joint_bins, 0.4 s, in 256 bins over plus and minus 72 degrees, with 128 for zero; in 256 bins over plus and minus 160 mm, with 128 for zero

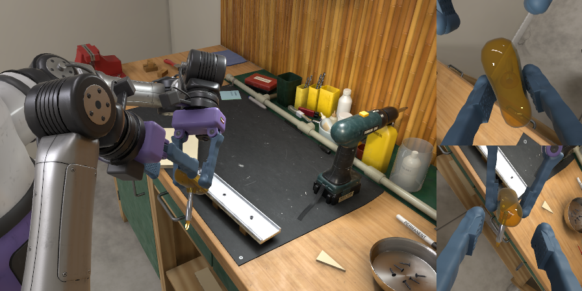R joints 73 5 -48 116 -112 98 3, 379 83 1162, 25 61 -76, 96 -7 26, 52. L joints 47 52 -28 127 -79 75 -35, 396 131 1106, 12 -79 -60, -98 2 -22, 29. Torso joints 246. Camera 571 -353 1513, -22 81 -55, 97 26 0

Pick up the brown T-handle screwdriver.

128 128 128 128 128 128 128 132 127 129 129 128 129 128 127 0 128
